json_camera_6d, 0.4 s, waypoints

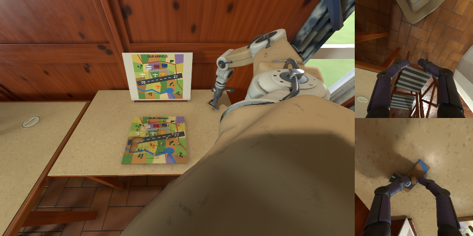R 249 -98 818, 0 61 79, -23 77 -60, 18, tips 0 -17 146, 0 17 147. L -438 443 243, 0 61 79, 37 73 -57, 18, tips 0 17 146, 0 -17 146. Base. Head -51 52. Camera 612, 0 -61 -79
{"right": {"position": [0.249, -0.098, 0.818], "rotation": [0.974, 0.181, -0.138, -0.228, 0.768, -0.599], "gripper": 0.018, "thumb": [0.000, -0.017, 0.146], "index": [0.000, 0.017, 0.147]}, "left": {"position": [-0.438, 0.443, 0.243], "rotation": [0.930, -0.290, 0.225, 0.366, 0.734, -0.572], "gripper": 0.018, "thumb": [0.000, 0.017, 0.146], "index": [0.000, -0.017, 0.146]}, "base": [0.000, 0.000, 0.000], "head": [-0.890, 0.907]}

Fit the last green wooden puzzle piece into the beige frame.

{"right": {"position": [0.248, -0.098, 0.818], "rotation": [0.974, 0.181, -0.138, -0.227, 0.768, -0.599], "gripper": 0.004, "thumb": [0.000, -0.010, 0.146], "index": [0.000, 0.008, 0.147]}, "left": {"position": [-0.438, 0.443, 0.243], "rotation": [0.930, -0.290, 0.224, 0.366, 0.734, -0.572], "gripper": 0.018, "thumb": [0.000, 0.017, 0.146], "index": [0.000, -0.017, 0.146]}, "base": [0.000, 0.000, 0.000], "head": [-0.887, 0.907]}
